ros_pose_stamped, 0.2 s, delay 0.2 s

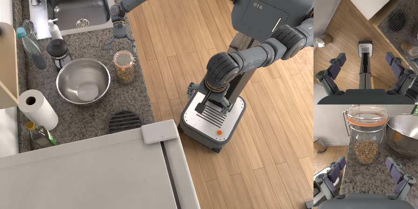R 364 -554 1003, 70 60 -40, 65 -76 0, 106. L 608 -26 1410, -1 0 -100, 0 -100 0, 106. Camera 1063 14 2269, -39 -19 -90, -52 85 4
right_pose: {position: {x: 0.3645, y: -0.5535, z: 1.0028}, orientation: {x: -0.784, y: -0.289, z: -0.515, w: 0.193}}
right_gripper: {position: 0.1059}
left_pose: {position: {x: 0.6078, y: -0.0259, z: 1.4101}, orientation: {x: -1.000, y: 0.000, z: 0.003, w: 0.002}}
left_gripper: {position: 0.1060}

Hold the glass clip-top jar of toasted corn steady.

right_pose: {position: {x: 0.3777, y: -0.5404, z: 0.9887}, orientation: {x: -0.785, y: -0.269, z: -0.526, w: 0.183}}
left_pose: {position: {x: 0.6081, y: -0.0259, z: 1.4100}, orientation: {x: -1.000, y: 0.000, z: 0.002, w: 0.001}}
